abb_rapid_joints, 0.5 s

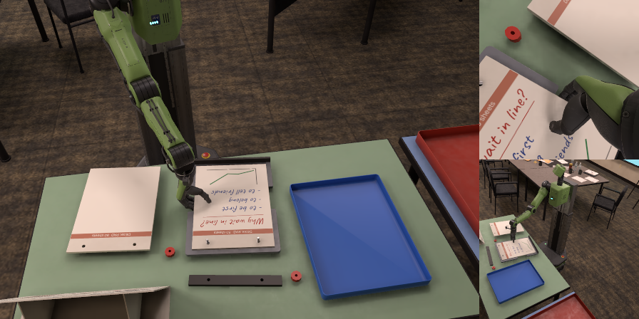R joints 46 -6 37 -81 120, 646 -65 35, 29 60 -74, -33 -67 -67, 36, tips 15 21 124, 21 74 125, 4 72 125, -13 73 122. Torso joints 723. Base. Camera 1535 -309 1170, -65 28 -71, 41 91 -1
MoveAbsJ [45.8,-6.3,37.4,-81.0,120.3], vmax, fine, tool0;
g_MoveTo 36.2;
Set_thumb [15.0,21.4,124.2];
Set_index [20.9,73.6,125.4];
Set_middle [3.8,71.5,125.3];
Set_ring [-12.7,72.9,121.9];
Set_torso [723.0];
Set_base [0.0,0.0,0.0];

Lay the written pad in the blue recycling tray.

MoveAbsJ [45.8,-6.3,37.6,-81.1,120.4], vmax, fine, tool0;
g_MoveTo 24.1;
Set_thumb [15.1,28.9,124.2];
Set_index [20.9,72.7,125.4];
Set_middle [3.8,62.2,125.3];
Set_ring [-12.7,70.9,122.0];
